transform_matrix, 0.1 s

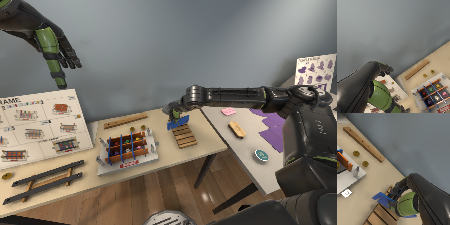R 486 -172 121, -1 0 -100, 98 19 -1, 1, tips 15 39 124, 24 54 125, 6 54 125, -10 41 58, -21 40 53. L 443 127 424, 0 0 -100, -100 0 0, 96, tips 15 12 123, 21 -106 124, 4 -106 125, -13 -107 122, -28 -104 102. Base. Camera 102 -25 549, 70 -22 -68, -29 -96 0
right matrix: -0.192 0.981 -0.009 0.486 0.981 0.192 -0.003 -0.172 -0.001 -0.009 -1.000 0.121; gripper: 0.001; thumb: 0.015 0.039 0.124; index: 0.024 0.054 0.125; middle: 0.006 0.054 0.125; ring: -0.010 0.041 0.058; little: -0.021 0.040 0.053
left matrix: 0.001 -1.000 -0.002 0.443 -1.000 -0.001 0.000 0.127 0.000 0.002 -1.000 0.424; gripper: 0.096; thumb: 0.015 0.012 0.123; index: 0.021 -0.106 0.124; middle: 0.004 -0.106 0.125; ring: -0.013 -0.107 0.122; little: -0.028 -0.104 0.102
base: 0.000 0.000 0.000

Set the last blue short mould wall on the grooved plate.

right matrix: -0.343 0.939 -0.009 0.479 0.939 0.343 -0.004 -0.152 0.000 -0.010 -1.000 0.132; gripper: 0.000; thumb: 0.016 0.048 0.120; index: 0.022 0.049 0.123; middle: 0.006 0.049 0.122; ring: -0.010 0.042 0.056; little: -0.021 0.040 0.052
left matrix: 0.001 -1.000 -0.002 0.443 -1.000 -0.001 0.001 0.127 -0.001 0.002 -1.000 0.424
